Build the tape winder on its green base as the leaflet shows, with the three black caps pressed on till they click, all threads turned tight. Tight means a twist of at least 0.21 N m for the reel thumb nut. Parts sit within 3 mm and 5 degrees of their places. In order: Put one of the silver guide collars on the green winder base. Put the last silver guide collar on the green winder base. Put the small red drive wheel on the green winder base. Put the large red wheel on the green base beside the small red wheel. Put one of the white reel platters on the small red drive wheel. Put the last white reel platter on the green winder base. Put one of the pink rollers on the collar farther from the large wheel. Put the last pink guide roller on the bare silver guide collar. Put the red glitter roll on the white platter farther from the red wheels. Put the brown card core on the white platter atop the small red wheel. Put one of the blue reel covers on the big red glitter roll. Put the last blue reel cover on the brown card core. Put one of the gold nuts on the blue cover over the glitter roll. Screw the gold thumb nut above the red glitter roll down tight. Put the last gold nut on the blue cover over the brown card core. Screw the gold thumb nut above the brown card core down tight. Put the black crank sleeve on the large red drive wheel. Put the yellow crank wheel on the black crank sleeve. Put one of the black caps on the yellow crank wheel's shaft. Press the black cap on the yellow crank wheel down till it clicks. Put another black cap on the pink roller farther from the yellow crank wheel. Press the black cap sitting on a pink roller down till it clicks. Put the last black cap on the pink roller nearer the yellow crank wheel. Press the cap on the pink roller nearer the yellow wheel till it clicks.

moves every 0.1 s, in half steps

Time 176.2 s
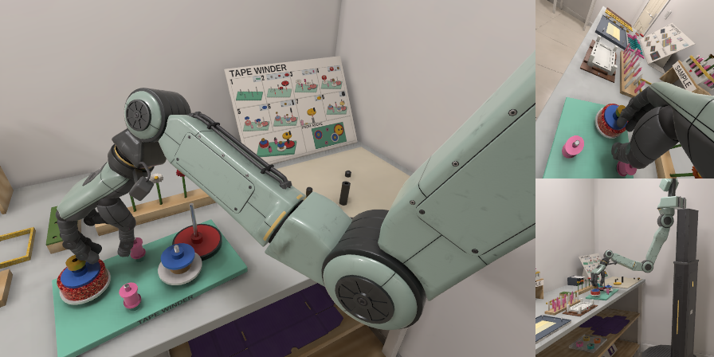C533 R433596345499600500400499491030t519531648i531578650m508581650r487548579e531565307

R502500460i500503500
R504502459i500504500
R492506459m501504501
R479506462m501507502
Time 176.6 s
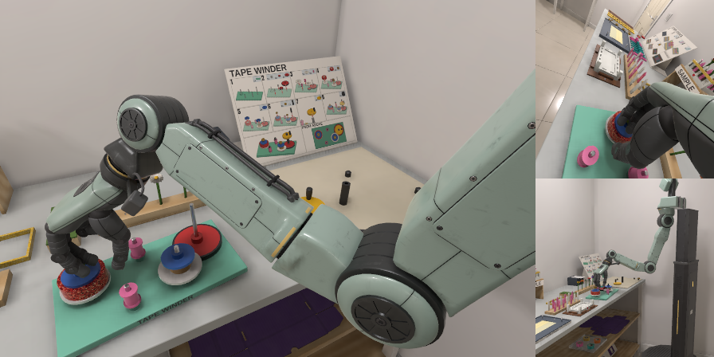C533 R433596337499600500400499492028t519531648i531581650m508575648r487548579e533566304

R466506477m501509502
R459506494m501510503
R463504512m501510503
R470500527
